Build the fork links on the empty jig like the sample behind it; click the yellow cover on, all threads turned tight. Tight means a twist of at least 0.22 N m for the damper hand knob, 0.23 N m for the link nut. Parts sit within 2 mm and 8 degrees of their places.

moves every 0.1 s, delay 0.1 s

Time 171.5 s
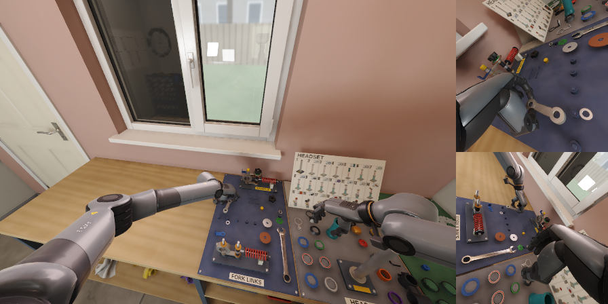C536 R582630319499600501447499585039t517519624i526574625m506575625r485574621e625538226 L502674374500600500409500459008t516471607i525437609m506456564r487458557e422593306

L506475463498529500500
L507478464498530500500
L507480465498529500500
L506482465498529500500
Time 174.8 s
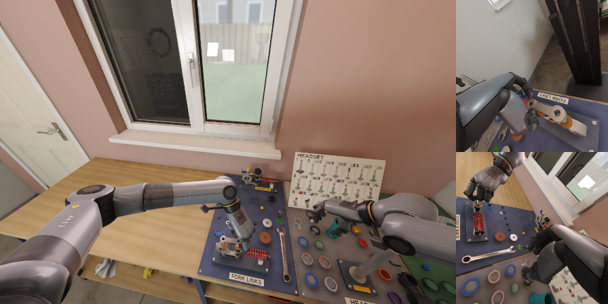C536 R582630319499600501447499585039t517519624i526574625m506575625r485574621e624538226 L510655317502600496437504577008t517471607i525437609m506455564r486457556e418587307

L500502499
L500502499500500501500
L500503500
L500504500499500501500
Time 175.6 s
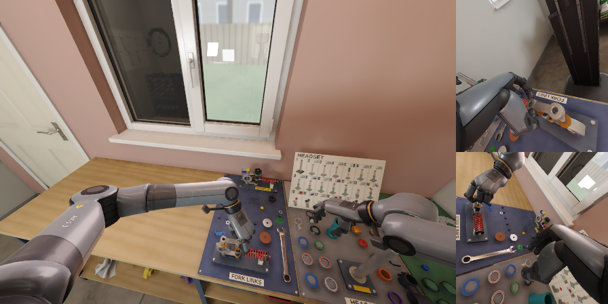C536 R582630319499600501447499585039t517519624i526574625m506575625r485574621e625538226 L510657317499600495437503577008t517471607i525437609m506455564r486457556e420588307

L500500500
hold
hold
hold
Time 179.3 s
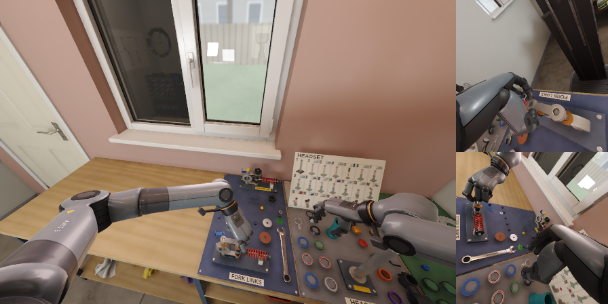C536 R582630319499600501447499585039t517519624i526574625m506575625r485574621e624538226 L510657317512599500442507581008t517471607i525437609m506455564r486457556e415590304

L500504500
L500504500
L500505500
L500505500
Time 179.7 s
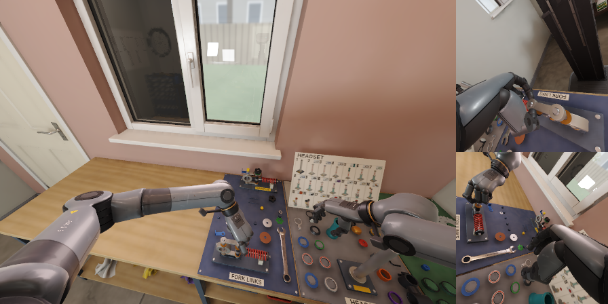C536 R582630319499600501447499585039t517519624i526574625m506575625r485574621e624538226 L510659317510599499442506581008t517471607i525437609m506455564r486457556e416590305

L500505499
L500505499
L500505500
L500505500
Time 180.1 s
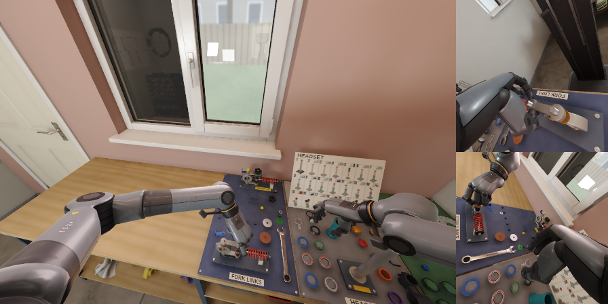C536 R582630319499600501447499585039t517519624i526574625m506575625r485574621e625538226 L511661317510599500442506581008t517471607i525437609m506455564r486457556e417592304

L500505499
L500505499
L500505500
L500505500
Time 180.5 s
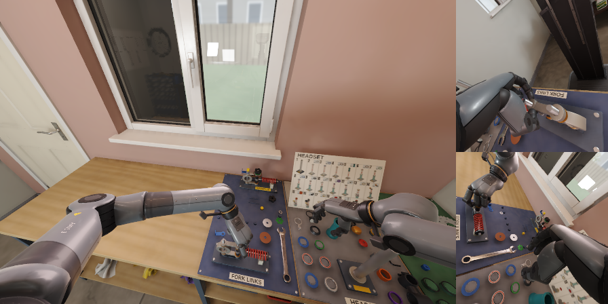C536 R582630319499600501447499585039t517519624i526574625m506575625r485574621e625538226 L511663317510599499442506581008t517471607i525437609m506455564r486457556e417593304

L500504500
hold
hold
hold
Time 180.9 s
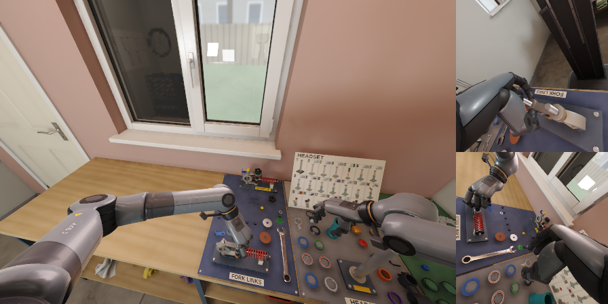C536 R582630319499600501447499585039t517519624i526574625m506575625r485574621e625538226 L511664317510599499442506581009t517471607i525437609m506455564r486457556e418593304

hold
hold
hold
hold
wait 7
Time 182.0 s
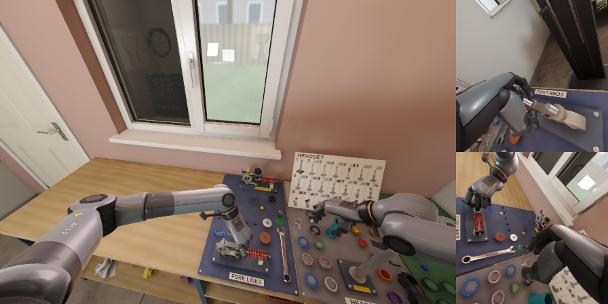C536 R582630319499600501447499585039t517519624i526574625m506575625r485574621e625538226 L511664317510599500442506581009t517471607i525437609m506455564r486457556e418593304

hold
L500500500
hold
hold
hold
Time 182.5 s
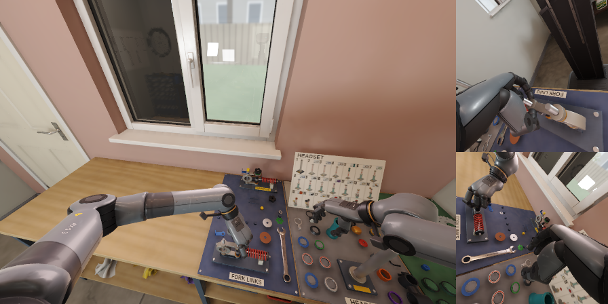C536 R582630319499600501447499585039t517519624i526574625m506575625r485574621e625538226 L511664317510599499442506581009t517471607i525437609m506455564r486457556e418593304

Li499518489
Lt502490496i499509495
Lt500501500i500501500
Li500499500
Lt500502500i500498500
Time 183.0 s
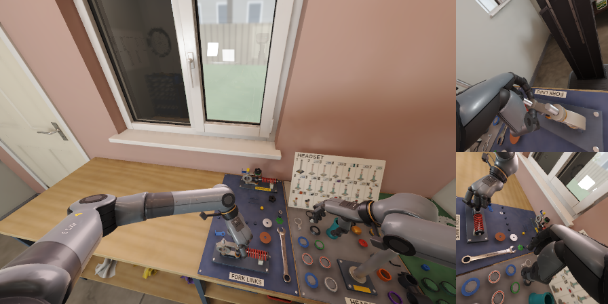C536 R582630319499600501447499585039t517519624i526574625m506575625r485574621e625538226 L511664317510599499442506581009t517472607i525437609m506455564r486457556e418593304

Lt500502500i500498499
Lt500504500i500497500
Li500497500
Lt500501500i500498500
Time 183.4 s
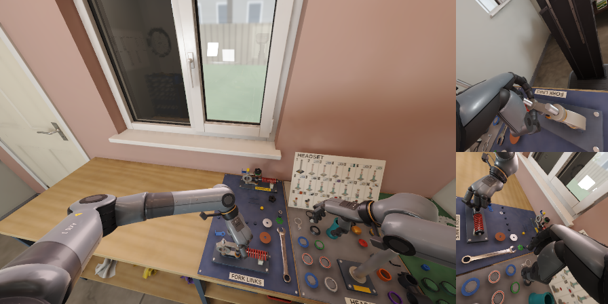C536 R582630319499600501447499585039t517519624i526574625m506575625r485574621e625538226 L511664317510599499442506581014t517475607i526434609m506455564r486457556e418593304

hold
hold
L500496500500498501500
L499491500500494502500
L498485502499489504500r500500501
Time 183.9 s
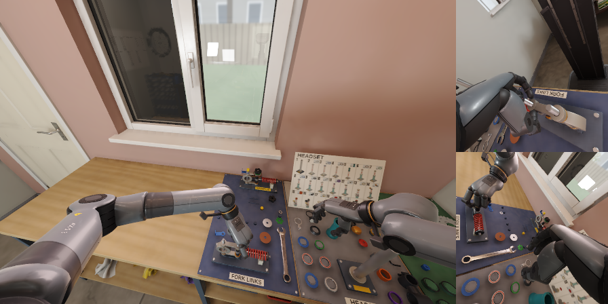C536 R582630319499600501447499585039t517519624i526574625m506575625r485574621e624538226 L510662317508600500438505579015t517475607i526433609m506455564r486457556e417592304

L498482503498485506500i500499500m500501505r500501505
L497479504497483507500m500502507
L495478506496481507500t500501500m500501508r500501505
L491476509496483506500m500500506r500501505
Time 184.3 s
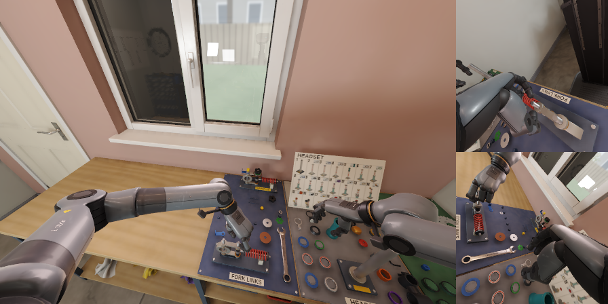C536 R582630319499600501447499585039t517519624i526574625m506575625r485574621e625538226 L509655319500600498423502564015t517475607i526432609m506457569r487458561e414589304

L488474512497489504500m500499504r500501505
L487479512498494502500m500499503
L489489511m500500502
L493497507500500500500r500500501
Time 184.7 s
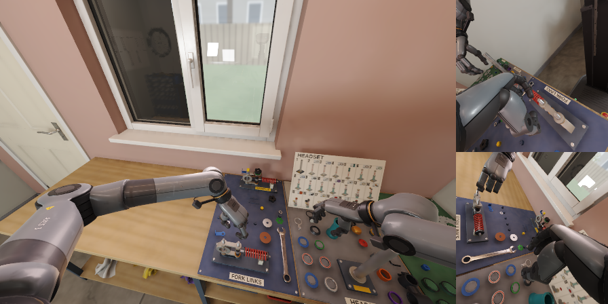C536 R582630319499600501447499585039t517519624i526574625m506575625r485574621e625538226 L504646323496600494414500551016t517476607i526432609m506456574r487460566e409583304

hold
L500500501
L500500500
hold
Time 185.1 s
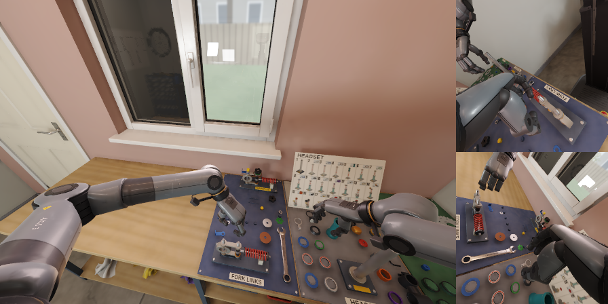C536 R582630319499600501447499585039t517519624i526574625m506575625r485574621e624538226 L503645325496600494414500551016t517476607i526432609m506456575r487460567e408582303

Lt500501502i500498503
Lt500507509i501490511
Lt500520515i502476516
Lt500529514i503469512
Lt500528507i502474504
hold
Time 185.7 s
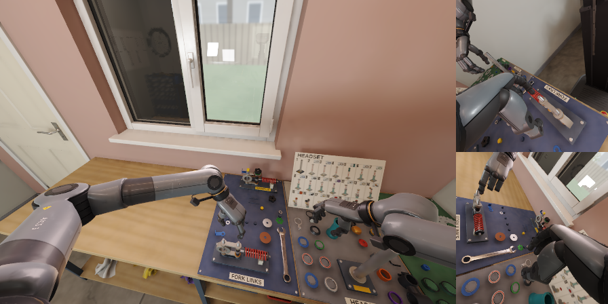C536 R582630319499600501447499585039t517519624i526574625m506575625r485574621e625538226 L503645325496600494414500551054t516499624i528403625m506456575r487460567e408582303

Lt500509498
hold
hold
hold
L500498502t500495502i499506501
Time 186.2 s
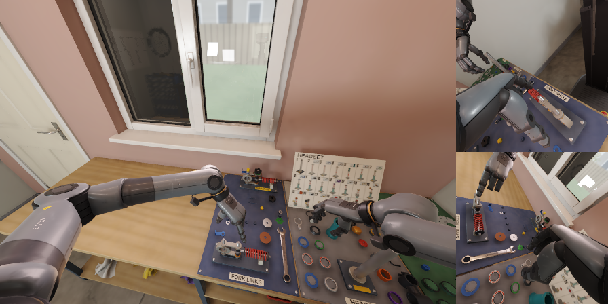C536 R582630319499600501447499585039t517519624i526574625m506575625r485574621e625538226 L503645325496600494414500551071t516513622i529395624m506456575r487460567e408582303

L499497504t501489502i499511501
L498499506500499500500t500488502i499511501
L497501508499497501500t500488501i499512500
L497504510499495502500i499511500
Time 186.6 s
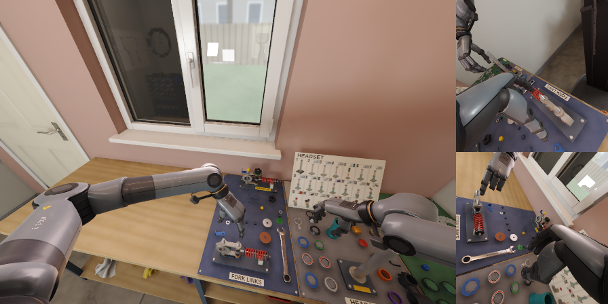C536 R582630319499600501447499585039t517519624i526574625m506575625r485574621e624538226 L502645327496600494414500550056t517503624i528406625m506456575r487460567e408582304

L497506512498493502500i499511500e502498502
L496509512497492502500t500497498i499511500
L495510514497490503500t500493499i499511500
L494511513497488504500t500491500i499512500
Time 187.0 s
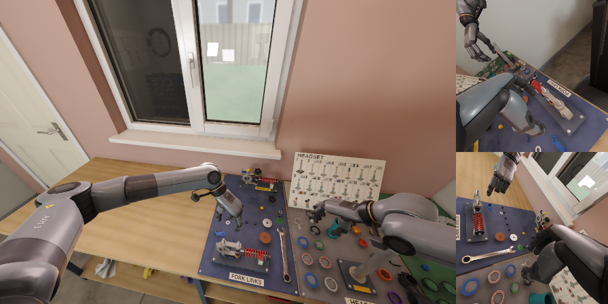C536 R582630319499600501447499585039t517519624i526574625m506575625r485574621e624538226 L501648332494599489409499541041t517495624i527420625m506456575r487460567e409582304

L494511513497488504500t500490500i499512500
L494511512496488503500t500491500i499513500
L494511511496487503500t500492500i499506500
L494512510496487503500t500491500i499506500
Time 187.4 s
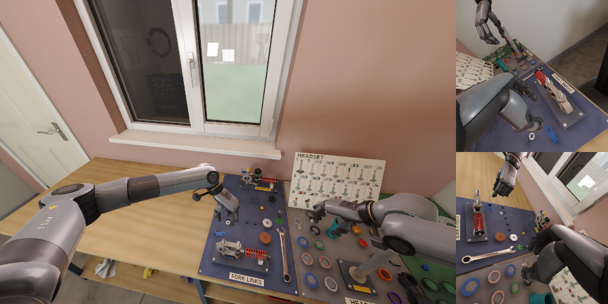C536 R582630319499600501447499585039t517519624i526574625m506575625r485574621e625538226 L498652337491598482403496524022t517484624i525435625m506456575r487460567e410583304

L494512509496487503500t500489500
L493512509495487502500t500488500
L493512508495487502500t500496499i499505498
L492512507495487502500t501488497i499514495m500500498r500500498
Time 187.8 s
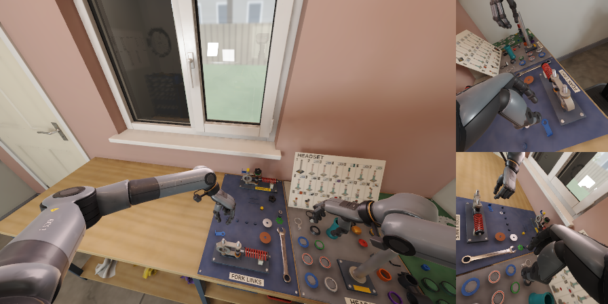C536 R582630319499600501447499585039t517519624i526574625m506575625r485574621e624538226 L495658341492596473400493505008t517472624i525439625m506456575r487460567e410585303

L492513506496488502500t500496500i500499500m500499500r500501500
L491514505495488502500t501493499i500504499m500500499r500500499
L491515504495487501500t501487496i499509496m500500497r500500498
L491515503495487501500t500501500i500498500m500500501r500500501e497503497
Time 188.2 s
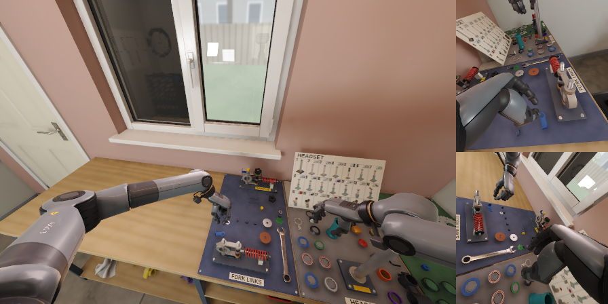C536 R582630319499600501447499585039t517519624i526574625m506575625r485574621e625538226 L492663343495594465401489487000t517466623i524444623m506456574r487460566e409587302

L490516502495488501500i501492502e496502496
L490516500496489501500t499507502r500500502
L490517499496490501500
L491515498497492500500
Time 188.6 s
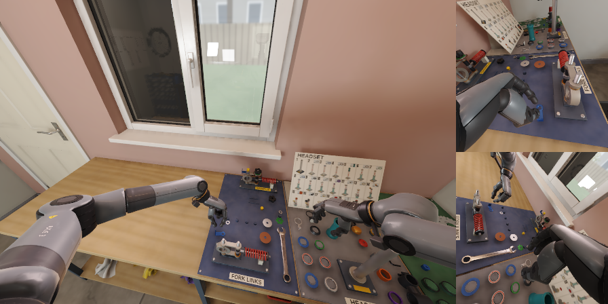C536 R582630319499600501447499585039t517519624i526574625m506575625r485574621e625538226 L488670343500591458405487470003t517467623i525440624m506456575r487460567e408589300

L492513498498495500500
L494511498499497500500
L496509498
L498508498
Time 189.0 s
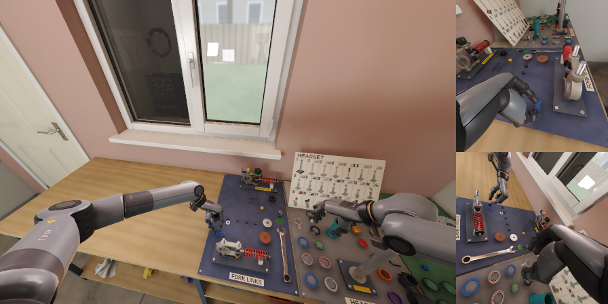C536 R582630319499600501447499585039t517519624i526574625m506575625r485574621e625538226 L485676342503589455408486464004t517468623i525439624m506456575r487460567e407591298

L499506499
L499504499
hold
L500500500
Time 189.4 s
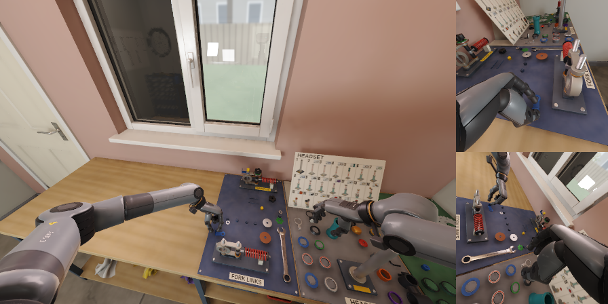C536 R582630319499600501447499585039t517519624i526574625m506575625r485574621e625538226 L484678342503590456408486464004t517468623i525439624m506456575r487460567e407592297

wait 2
L500503501
L501507501500499500500
L501509500
L500509500
